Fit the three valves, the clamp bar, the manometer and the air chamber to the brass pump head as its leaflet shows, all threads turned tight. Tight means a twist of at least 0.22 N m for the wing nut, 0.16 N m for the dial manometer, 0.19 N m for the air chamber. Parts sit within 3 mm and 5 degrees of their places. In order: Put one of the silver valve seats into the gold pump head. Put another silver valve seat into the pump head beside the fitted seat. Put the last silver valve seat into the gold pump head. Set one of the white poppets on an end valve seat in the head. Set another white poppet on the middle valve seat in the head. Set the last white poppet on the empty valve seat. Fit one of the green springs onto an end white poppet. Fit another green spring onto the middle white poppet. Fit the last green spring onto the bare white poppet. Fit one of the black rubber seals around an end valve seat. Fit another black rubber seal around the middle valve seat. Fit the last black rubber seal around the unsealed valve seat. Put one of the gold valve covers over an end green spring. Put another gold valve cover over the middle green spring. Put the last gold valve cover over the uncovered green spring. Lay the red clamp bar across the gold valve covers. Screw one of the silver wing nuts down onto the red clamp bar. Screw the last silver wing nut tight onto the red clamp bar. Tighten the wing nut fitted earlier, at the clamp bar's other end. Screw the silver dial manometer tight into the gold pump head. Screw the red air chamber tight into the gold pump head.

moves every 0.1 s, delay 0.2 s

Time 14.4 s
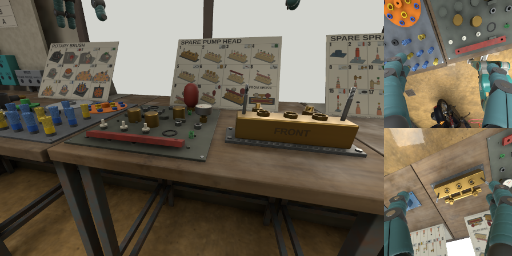C521 R553475315500600500416500554126t500425646i512574647m488574647e594429253 L440475356501600500584500446126t500575645i512426647m488426647e392430300 E533522

hold
B500501500
B500503501
B501506503
B501510505
B501514506
B502517507
B502519509
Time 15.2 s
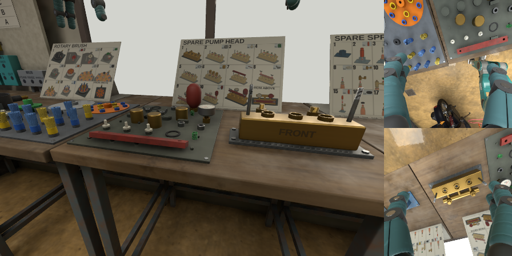C521 R550476316500600500416500554126t500425646i512574647m488574647e591430254 L437476357500600500584500446126t500575645i512426647m488426647e388430302 E533522

B502522510
B502524511
B503527512
B503530514
B503532515
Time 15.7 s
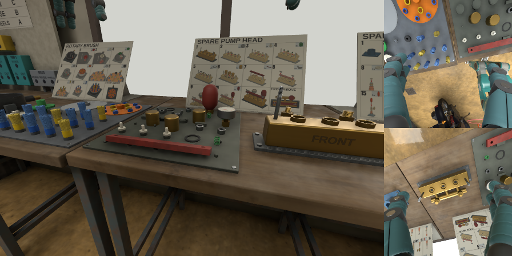C522 R551478315500600500416500554126t500425646i512574647m488574647e591432253 L438478357500600500584500446126t500575645i512426647m488426647e389432302 E533522

B503534515
B503535516
B503536517
B503538517
B504539518
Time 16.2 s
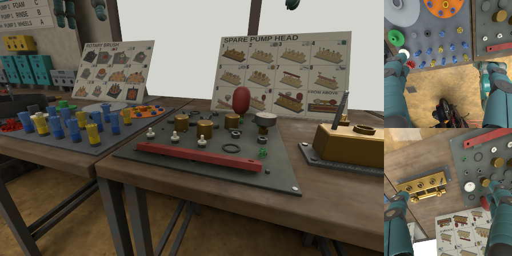C522 R551477315500600500415500553126t500425646i512574647m488574647e593431254 L438477355501600500585500447126t500575645i512426647m488426647e390431299 E533522

B504539518
B504540518
B503540518
B503540518
B503539518
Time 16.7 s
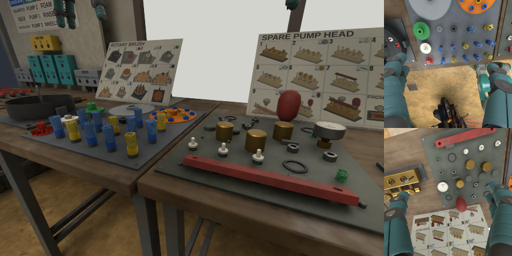C522 R554480311500600500415500553126t500425646i512574647m488574647e593435252 L441481352501600500585500447126t500575645i512426647m488426647e390435297 E533522

B504538517
B504537517
B503536517
B503535516
B503533515
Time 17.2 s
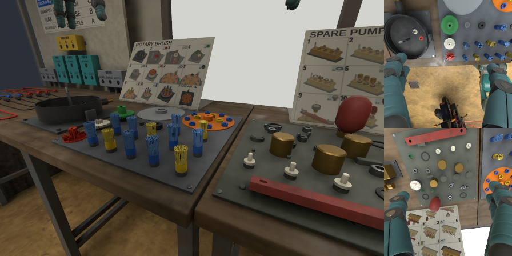C522 R552474314500600500416500554126t500425646i512574647m488574647e590429253 L439475356501600500584500446126t500575645i512426647m488426647e388429301 E533522

B503531514
B503528513
B503526512
B502524511
B502521509
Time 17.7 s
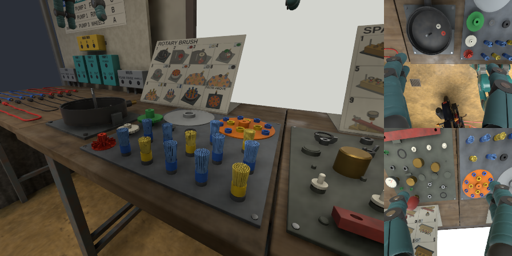C522 R552476316500600500416500554126t500425646i512574647m488574647e593431254 L439477357501600500584499446126t500575645i512426647m488426647e390431301 E533522

B502518508
B501515507
B501512506
B501508504
B501505502
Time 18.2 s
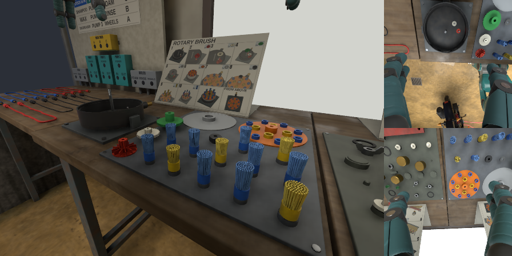C522 R551476313500600500416500555126t500425646i512574647m488574647e591430251 L439476356501600500584499445126t500575645i512426647m488426647e390431300 E533522

hold
hold
hold
hold
hold
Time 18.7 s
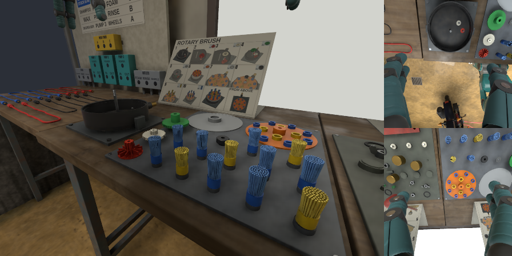C521 R554477316500600500416500555126t500425646i512574647m488574647e594431254 L441477358501600500584500445126t500575645i512426647m488426647e392431303 E533522

R500501500 L500501500
R500507500e504521507 L500506500e502502499
R500516501499500500500e506545513 L500515501e504505498
R501525501e506557516 L501523501499500500500e505509496
R501525501e504555514 L500525500e505510495
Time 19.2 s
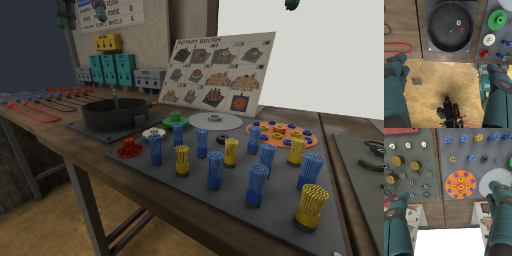C521 R554478316500600500416500555126t500425646i512574647m488574647e595433255 L441478359500600500584500445126t500575645i512426647m488426647e392431303 E533522

R500525500e502552512 L499525499e504511495
R499520499e500543510 L500520499e503512495
R499516499e499533508 L500516500e503513496
R500510500501500500500e499521505 L500510500501500500500e502511496
R500503500
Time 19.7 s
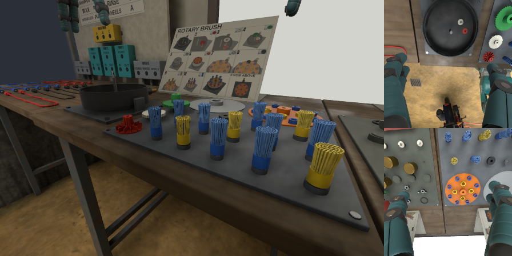C522 R554480316499600499416500554126t500425646i512574647m488574647e597451262 L442480358500600499584499445126t500575645i512426647m488426647e395426301 E533522

hold
hold
hold
hold
E495499
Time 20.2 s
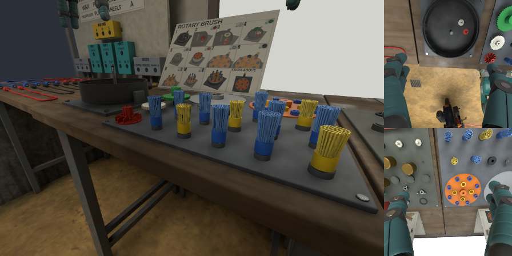C522 R554478318499600500416499554126t500425646i512574647m488574647e597452265 L441478359500600500584500446126t500575645i512426647m488426647e395425300 E533522

R500500500 E478495
E449488
E415479
E384472
E363467
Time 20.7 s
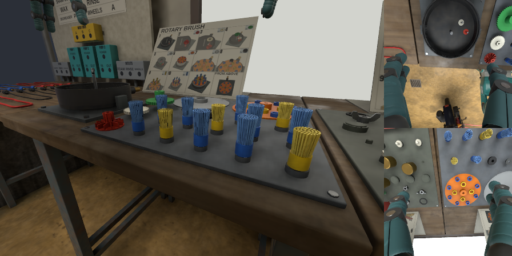C521 R546477320499600500412499547126t500425646i512574647m488574647e593451271 L430478353500600500588500453126t500575645i512426647m488426647e389424290 E526520

E353465
E355465
E369469
E394475
E428483
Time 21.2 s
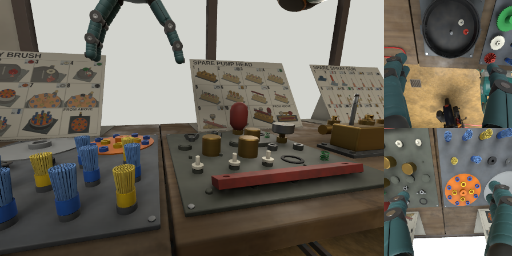C511 R476478329499600500402499479126t500425646i512574647m488574647e544453321 L367479279500600500598500521126t500575645i512426647m488426647e376425205 E484510

hold
hold
hold
hold
hold
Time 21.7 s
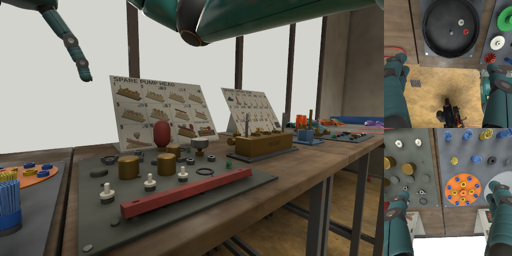C506 R435481316499600500417499444126t500425646i512574647m488574647e501455334 L352482229500600500583500556126t500575645i512426647m488426647e388428163 E466506

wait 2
R500494501t500508500i500492500m500492500e502491499 Le500501500
R501488503500501500500t500512500i500488500m500488500e505482499
R505489511500502500500t500511500i500489500m500489500e511481502
R510495521500504500500t500509499i500490499m500490499e517485506
R515499535500507500500t500507500i500489500m500489500e526483509
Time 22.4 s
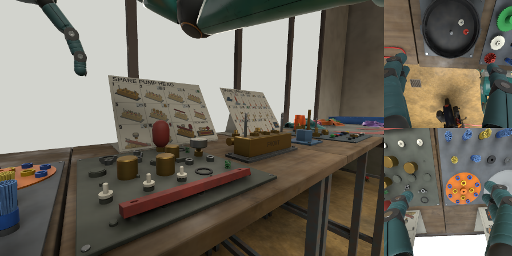C506 R435478317500600500417500445113t500434646i512564647m488564647e501452334 L352481228500600500583500556126t500575645i512426647m488426647e388428163 E466506

R518501545500510501500t500506500i500489500m500489500e534481510 L500500500
R522504553500514501500t500506500i500488500m500488500e535482509
R525510558500516501500t500507500i500489500m500489500e532494510
R525516560500518501500t500507500i500489500m500489500
R524523558501518501500t500508500i500488500m500488500
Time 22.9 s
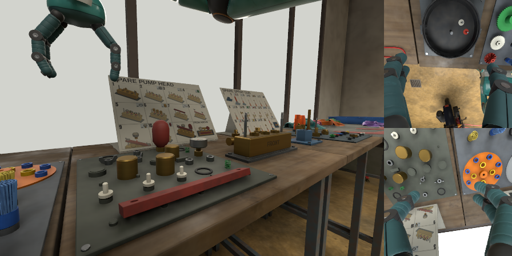C506 R445479339499600500408499461087t500444646i512549647m488549647e515442338 L352481228500600500583500556126t500575645i512426647m488426647e388428163 E466506

R520531549501517501500t500508500i500488500m500488500
R517537541501515501500t500509500i500488500m500488500
R512543531501513500500t500509500i500488500m500488500
R509546521501511500500t500509500i500488500m500488500e509518506
R505543512500508501500t500511500i500494500m500494500
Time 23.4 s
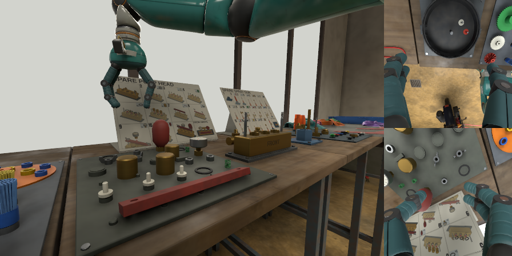C506 R456494366497600501400497491059t500456646i512532647m488532647e527449344 L352481228500600500583500556126t500575645i512426647m488426647e388428163 E466506

R502534506500505501500t500512500i500495500m500495500
R500524501t500512500
R499514500t500503499i500496499m500496499
R500506500t500509497i500491497m500491497
Rt500503499i500498499m500498499
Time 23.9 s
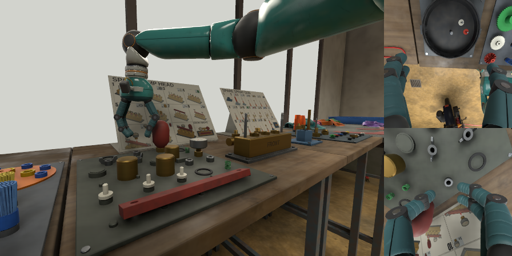C506 R457513370497600501400497501034t500472646i512523647m488523647e530459346 L352482228500600500583500556126t500575645i512426647m488426647e388428163 E466506

Rt500510498i500495499m500495499
R500500500t500500501i500504501m500504501
R500501500500501500500t500500501i500500501m500500501
R500505500t500500501i500502501m500502501
R500510499500500500500t500501500i500499500m500499500
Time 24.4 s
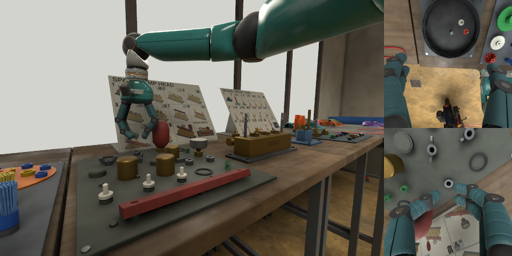C506 R458514370497600501400497501023t500478644i512518646m488518646e530460346 L352482228500600500583500556126t500575645i512426647m488426647e388428163 E466506

R499515499t500505499i500497499m500497499
R499518500t500500501i500500501m500500501
R500518500499500500500t500503500i500498500m500498500
R500515500t500498501i500502501m500502501
R500511500t500500501i500501500m500501500
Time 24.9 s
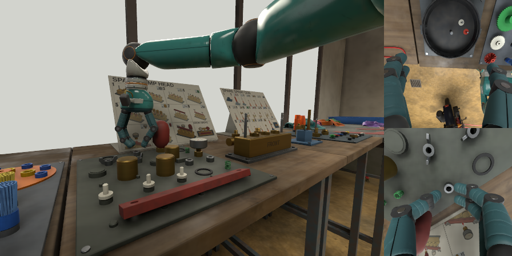C506 R457521370497600501400497502021t500480645i512518646m488518646e530462346 L352482228500600500583500556126t500575645i512426647m488426647e388428163 E466506

R500507500t500499500
hold
hold
Rt500504500i500496500m500496500
Ri500495500m500495500
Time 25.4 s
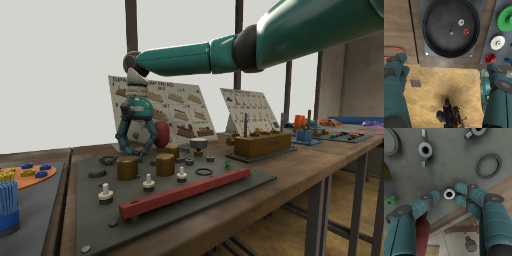C506 R457525370497600501400497502023t500479645i512519646m488519646e530465346 L352482228500600500583500556126t500575645i512426647m488426647e388428163 E466506

Rt500504500
Rt500505500i500495500m500495500
Rt500505500i500495500m500495500
Rt500499500i500495500m500498500
Rt500502499i500498499m500498499
Rt500506497i500497498m500496498
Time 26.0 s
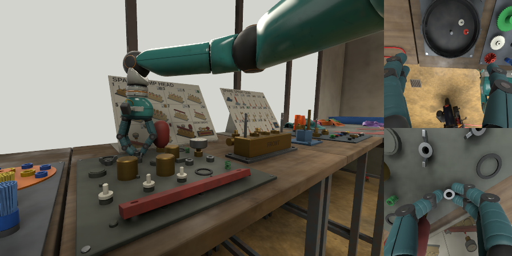C506 R457525370497600501400497502012t500484646i512514647m488514647e530465346 L352482228500600500583500556126t500575645i512426647m488426647e388428163 E466506

Rt500508497m500496498
Rt500508497i500497498m500495498
Ri500496499
Rt500505498i500497499
Rt500504499m500496499
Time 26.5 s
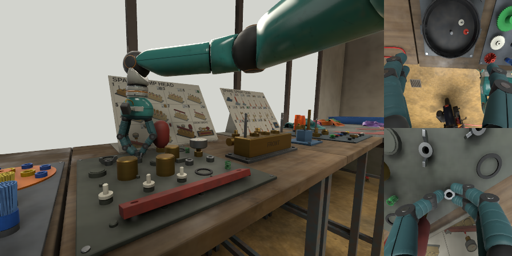C506 R457525370497600501400497502010t500486645i512512646m488513646e530465346 L352482228500600500583500556126t500575645i512426647m488426647e388428163 E466506

R500499500
R500494500
R500486500
R502475500500502500500
R505466501500505500500
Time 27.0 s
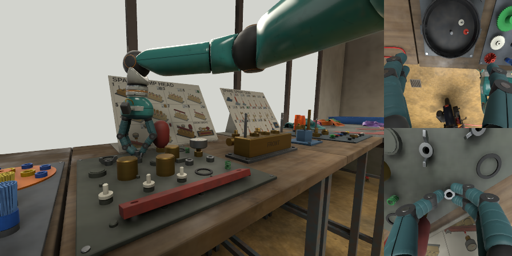C506 R457524370497600500400497502011t500485645i512512646m488513647e530465346 L352482228500600500583500556126t500575645i512426647m488426647e388428163 E466506

R511458502500508500500
R520454503500509500500
R532459504500510500500
R542468506500512500500
R552480509500514500500e545487497
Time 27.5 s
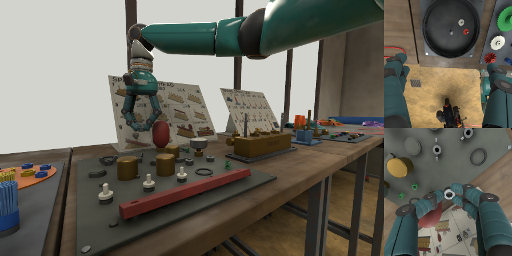C506 R462505371496600501401496512011t500485645i512512646m488513647e535457346 L352482228500600500583500556126t500575645i512426647m488426647e388428163 E466506

R560489511500515500500e552490494
R565496511499516500500
R566499511499517500500
R566501510500517500500
R566501511500517500500
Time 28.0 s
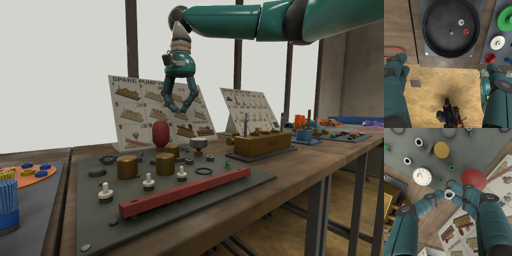C506 R491495376496600502407496537011t500485645i512512646m488513647e560451343 L352481228500600500583500556126t500575645i512426647m488426647e388428163 E466506

R566502511500517499500
R566503511500517499500
R565504510500516500500
R565505511499515500500
R563507511499513500500
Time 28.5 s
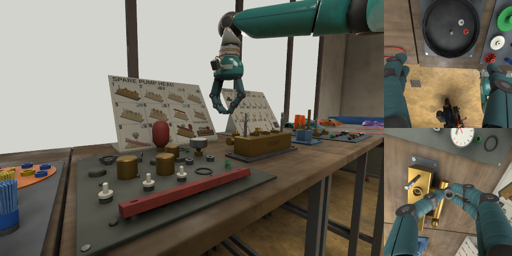C506 R526496381497600503424496564011t500485645i512512646m488513647e585450332 L352481228500600500583500556126t500575645i512426647m488426647e388428163 E466506

R560509510500512500500
R551511508501510499500
R540513507500507499500
R525516504500504500500
R512517502
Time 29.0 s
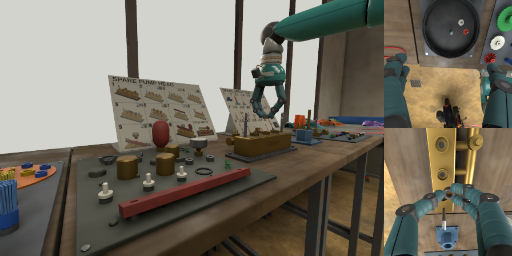C506 R559500386497600504441496581011t500485645i512512646m488513647e599448320 L352481228500600500583500556126t500575645i512426647m488426647e388428163 E466506

R504513501
R501509501
hold
Ri500498499
hold
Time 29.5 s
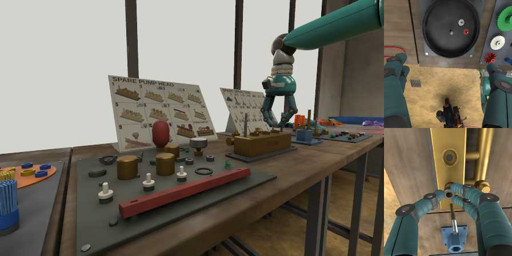C506 R566507388497600504444496583011t500485645i512512646m488513647e601448318 L352481228500600500583500556126t500575645i512426647m488426647e388428163 E466506

hold
R499500501
R499500503
hold
R500501502
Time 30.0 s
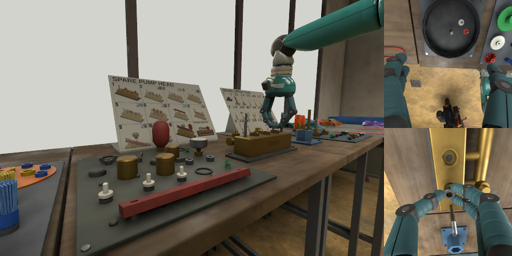C506 R566508388497600504444496583011t500485645i512513646m488513647e600448319 L352481228500600500583500556126t500575645i512426647m488426647e388428163 E466506

hold
hold
R500501500
hold
hold
hold
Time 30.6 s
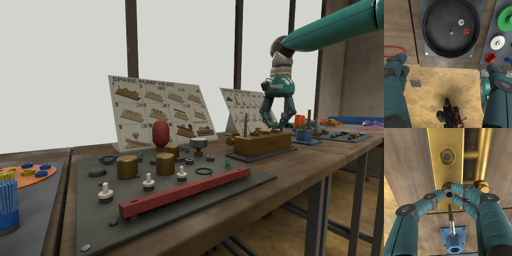C506 R566508389497600504444495583011t500485645i512513646m488513647e600448319 L352481228500600500583500556126t500575645i512426647m488426647e388428163 E466506

hold
hold
R499502500
R499503500
R500503500i500498500m500495498
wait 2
R500500500
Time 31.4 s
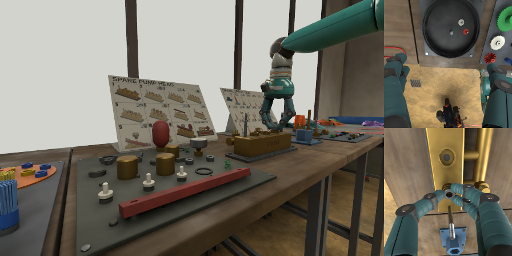C506 R566509389497600504444496583011t500485645i512513646m488513647e600448319 L352481228500600500583500556126t500575645i512426647m488426647e388428163 E466506

hold
Rt500502499i500499499m500498499
Rt500501500i500500499m500500501
Rt500498500i500502500m500502500
Rt500497500i500503500m500503500
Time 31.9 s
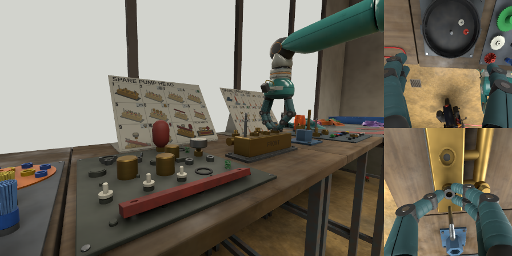C506 R566509389497600504444496583011t500485645i512513647m488513647e600448319 L352481228500600500583500556126t500575645i512426647m488426647e388428163 E466506

Rt500496499i500504500m500503499
Rt500497500i500503500
Rt500499500m500502500
Ri500501500
hold
hold
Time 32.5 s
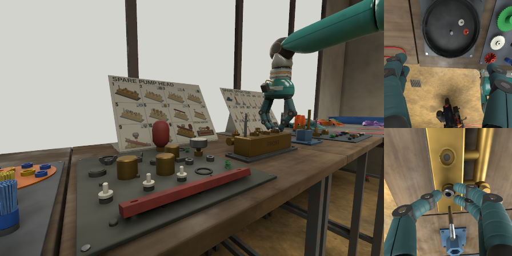C506 R566509389497600504444496583019t500481645i512517646m488517646e600448319 L352481228500600500583500556126t500575645i512426647m488426647e388428163 E466506

R500496500t500492500i500508500m500508500
R500492500
R500490500498500499500
R498491502497500498500
R491496513
R484501522499500500500
R487504517
